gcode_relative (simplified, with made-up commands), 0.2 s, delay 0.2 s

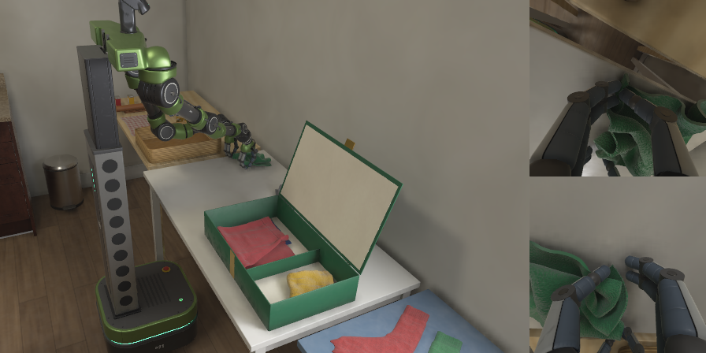R 646 148 21, -3 -1 -100, -97 -24 3, 21, tips 0 -19 145, 12 18 147, -12 18 147. L 618 304 18, 1 0 -100, 93 36 1, 0, tips 0 10 145, 12 -4 147, -12 -4 146. Base. Camera -358 -1929 1185, 42 78 -47, 89 -45 5

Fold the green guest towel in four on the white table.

T1 G91 G1 X-0.7 Y0.2 Z-0.6 A0.0 B0.0 C0.0 S21.0
